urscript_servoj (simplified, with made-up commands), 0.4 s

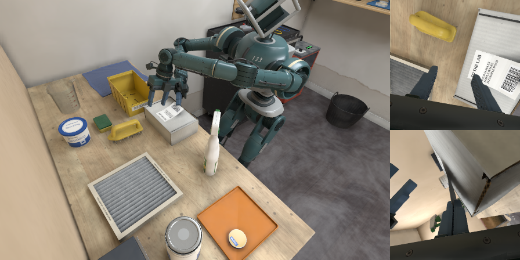R joints 59 60 -77 123 -138 12 134, 470 -64 104, 54 81 -23, -34 -4 -94, 0. L joints 110 -2 -102 57 -85 81 -25, 592 -38 174, 35 3 -94, -93 -9 -35, 60. Torso joints 383. Base. Camera 891 694 772, -41 -59 -70, -84 55 3
right: servoj([1.0362, 1.0453, -1.3365, 2.1486, -2.4040, 0.2024, 2.3390])
right: rq_move(255)
left: servoj([1.9132, -0.0379, -1.7784, 0.9981, -1.4873, 1.4165, -0.4446])
left: rq_move(117)
set_torso([0.383])
set_base([0.000, 0.000, 0.0000])

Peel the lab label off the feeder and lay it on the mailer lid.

right: servoj([1.0376, 1.0457, -1.3378, 2.1491, -2.4029, 0.2018, 2.3386])
right: rq_move(254)
left: servoj([1.8181, -0.0213, -1.8365, 1.0687, -1.5569, 1.3161, -0.3704])
set_base([0.000, 0.000, 0.0001])
